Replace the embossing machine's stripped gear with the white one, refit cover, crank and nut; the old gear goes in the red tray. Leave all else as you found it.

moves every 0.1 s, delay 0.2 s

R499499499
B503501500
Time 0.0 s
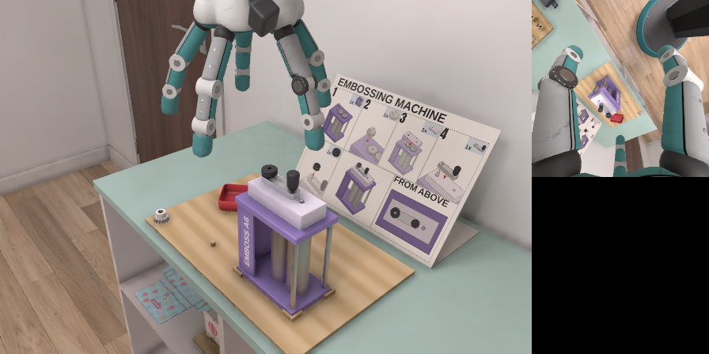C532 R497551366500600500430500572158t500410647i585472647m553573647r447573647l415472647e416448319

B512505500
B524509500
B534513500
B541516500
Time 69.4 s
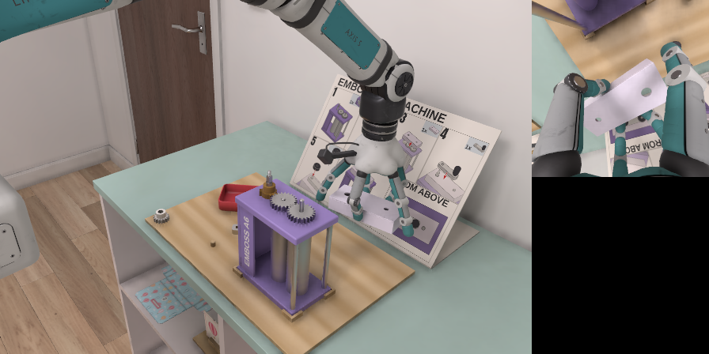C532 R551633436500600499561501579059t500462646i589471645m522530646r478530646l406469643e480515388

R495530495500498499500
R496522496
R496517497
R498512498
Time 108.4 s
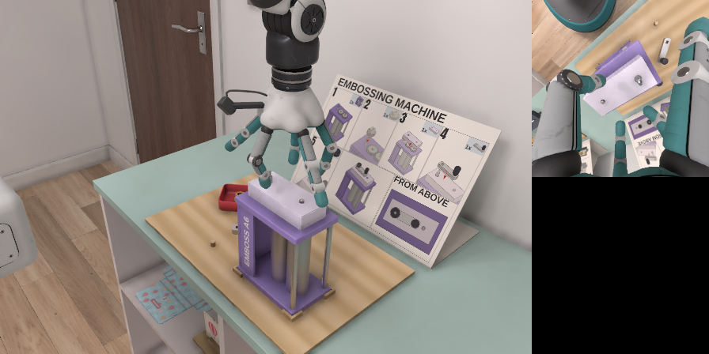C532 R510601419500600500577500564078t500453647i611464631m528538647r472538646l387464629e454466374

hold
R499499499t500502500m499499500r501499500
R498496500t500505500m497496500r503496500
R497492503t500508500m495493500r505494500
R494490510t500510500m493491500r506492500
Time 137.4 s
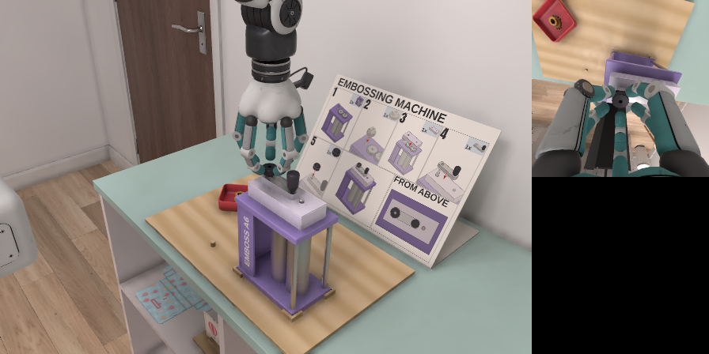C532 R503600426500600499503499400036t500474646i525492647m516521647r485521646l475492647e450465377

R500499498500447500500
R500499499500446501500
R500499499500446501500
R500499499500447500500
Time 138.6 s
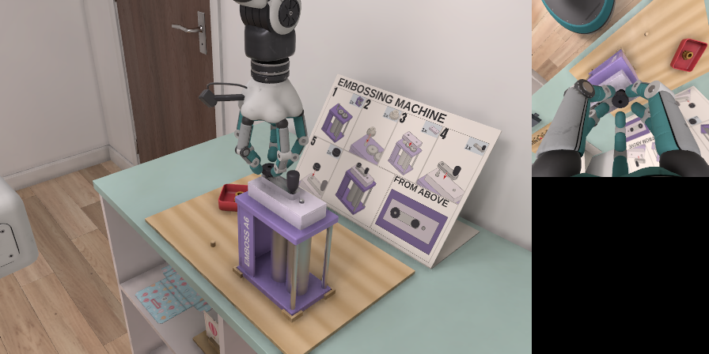C532 R503601426501600500568500573036t500474646i525492647m516521647r485521646l475492647e450465377

R500499499500447500500
R500499499500447500500
R500499498500446500500
R500499498500446500500
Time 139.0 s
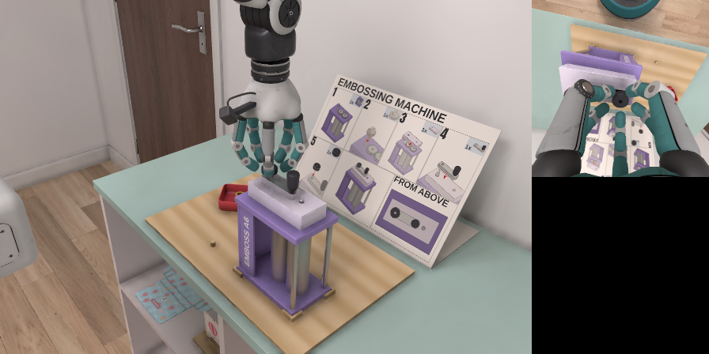C532 R503601426500600500496500600036t500474646i525492647m516521647r485521646l475492647e450465377

R499499499500447500500
R499499499500447500500
R500499499500447500500
R500499498500450500500
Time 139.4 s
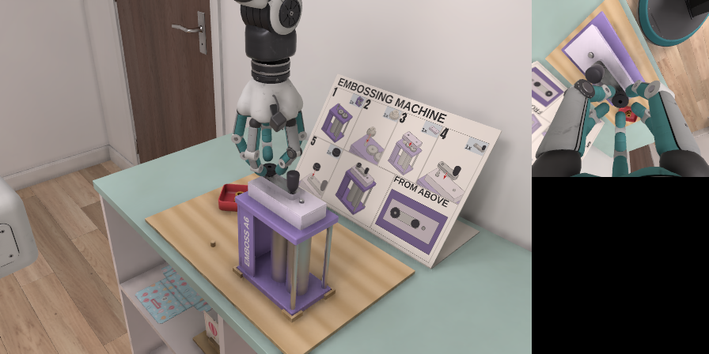C532 R503600426500600500426500568036t500474646i525492647m516521647r485521646l475492647e450465377

R500500498500456500500
R500504499500469500500
R500509499500482500500
R500507499500492500500
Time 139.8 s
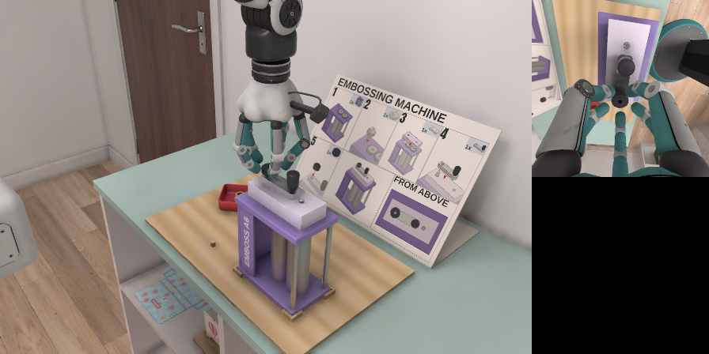C532 R503601426500600500400500506036t500474646i525492647m516521647r485521646l475492647e450465377

R500502499
hold
hold
Ri499500500m499499500r501499500l501500500
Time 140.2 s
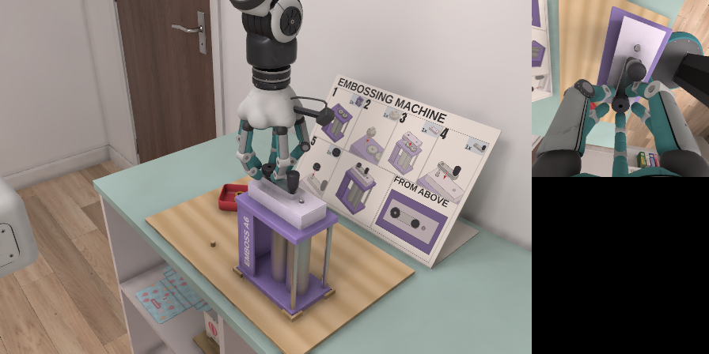C532 R503603426500600500400500495036t500474646i525492647m516521647r485521646l475492647e452467378

Rt500504500i495502500m497496500r503496500l505502500
R500499498500501500500t500508500i492503500l508503500
R500499498500502500500t500510500i495502500m496496500r503496500l505502500
R500499499501504500500t500504500i495502500m496496500r503496500l505502500
R500499499501507500500t500499500i496501500m497496500r503496500l501500500
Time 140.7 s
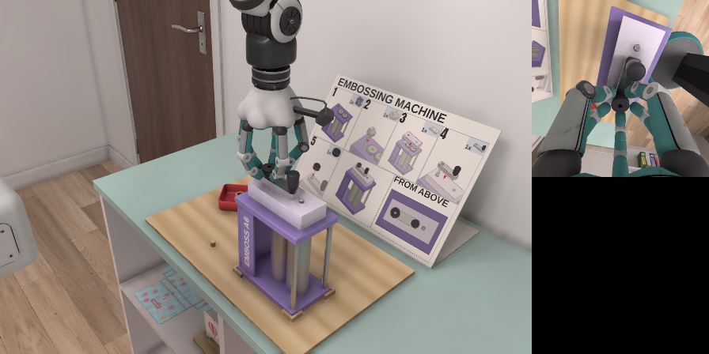C532 R503603426500600500400500495029t500477646i522493647m514518647r487518647l478493647e452467378

R499500498500516500500t500504498i494502497m496495497r503495497l507501497
R499500499500527500500t500509495i489504493m493491493r506491493l512503493
R500500499500539500500t500513494i485506491m490488491r508487491l517504491
R500499499500549500500r508488492l516504491
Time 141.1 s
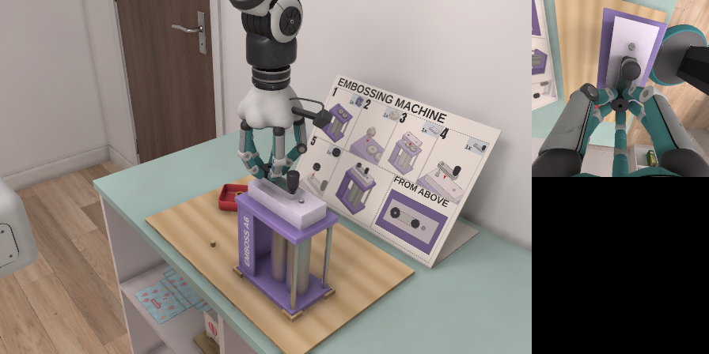C532 R503603426500600500400500508024t500479647i518494647m512516648r488517647l480494648e451466378

R500499499500553500500t500511495i486505492
R500499499500554500500
R500499499500554500500
R500499499500555500500
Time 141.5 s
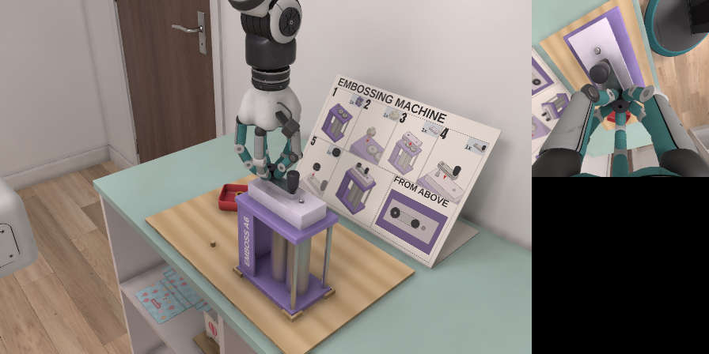C532 R503604426500600500426500568022t500481646i517494646m512515646r489516646l481495646e451467378

R500499499500555500500
R500499499500554500500m490489492r507488493l516502492
R500499499500554500500
R500499498501554500500
